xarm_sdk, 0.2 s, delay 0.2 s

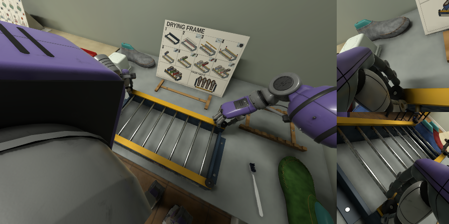R 449 18 91, 0 0 -100, -64 77 0, 27, tips 15 25 125, 24 67 125, 6 68 125, -10 41 63. L 325 474 90, 0 -1 -100, -70 -72 0, 25, tips 20 -26 124, 25 -69 126, 5 -64 124, -10 -43 56. Base. Head 40 57. Camera 122 45 541, 41 35 -84, 65 -76 0
right.set_servo_cartesian([448.8, 17.8, 90.7, 179.9, 0.1, -140.3])
right.set_gripper_position(241)
right.move_thumb(14.6, 25.3, 124.6)
right.move_index(24.2, 67.5, 125.1)
right.move_middle(6.2, 67.6, 125.0)
right.move_ring(-10.0, 41.1, 63.4)
left.set_servo_cartesian([325.1, 474.1, 89.8, 179.9, -0.4, -44.2])
left.set_gripper_position(225)
left.move_thumb(20.0, -25.9, 124.5)
left.move_index(24.5, -68.6, 126.1)
left.move_middle(4.9, -64.1, 124.1)
left.move_ring(-9.9, -42.7, 55.9)
base.move(0.0, 0.0, 0.0)
head.move(40.2, 57.3)

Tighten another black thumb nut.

right.set_servo_cartesian([449.1, 18.6, 91.3, 180.1, 0.0, -117.1])
right.set_gripper_position(232)
right.move_thumb(14.6, 26.3, 124.6)
right.move_index(24.8, 67.7, 125.1)
right.move_middle(6.2, 67.5, 124.8)
right.move_ring(-10.0, 40.9, 65.5)
left.set_servo_cartesian([325.2, 474.8, 90.7, 180.1, -0.1, -21.1])
left.set_gripper_position(235)
left.move_thumb(17.0, -25.9, 124.5)
left.move_middle(5.8, -66.8, 124.9)
left.move_ring(-9.9, -40.7, 60.9)
